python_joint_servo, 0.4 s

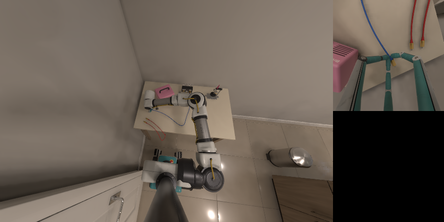R joints 100 -5 -115 89 94 -60 -21, 537 215 72, 9 8 -99, -40 92 4, 1, tips 0 -2 198, 10 8 198, -5 2 197. Torso joints 371. Camera 63 8 1075, 43 5 -90, 11 -99 0
arm.servo_j([1.749, -0.092, -2.011, 1.548, 1.635, -1.043, -0.362])
arm.gripper.move(0.001)
arm.move_thumb(0.000, -0.002, 0.198)
arm.move_index(0.010, 0.008, 0.198)
arm.move_middle(-0.005, 0.002, 0.197)
torso.move(0.371)

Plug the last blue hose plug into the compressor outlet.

arm.servo_j([1.765, 0.236, -2.158, 2.026, 0.829, -0.902, 0.407])
arm.gripper.move(0.029)
arm.move_thumb(0.000, 0.019, 0.188)
arm.move_index(-0.018, -0.010, 0.184)
arm.move_middle(0.020, -0.012, 0.184)
